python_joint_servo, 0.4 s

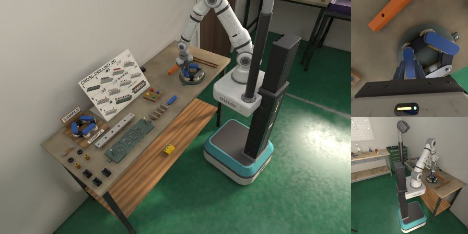R joints -24 28 127 0 25 46, 438 165 66, 0 0 -100, -38 -92 0, 25. Torso joints 540. Base. Camera -546 1135 1136, 51 -43 -75, -71 -70 -8
arm.servo_j([-0.412, 0.481, 2.216, 0.000, 0.441, 0.806])
arm.gripper.move(0.025)
torso.move(0.540)
base.move(0.000, 0.000, 0.000)

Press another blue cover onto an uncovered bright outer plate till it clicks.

arm.servo_j([-0.412, 0.512, 2.213, 0.001, 0.413, 0.805])
arm.gripper.move(0.016)
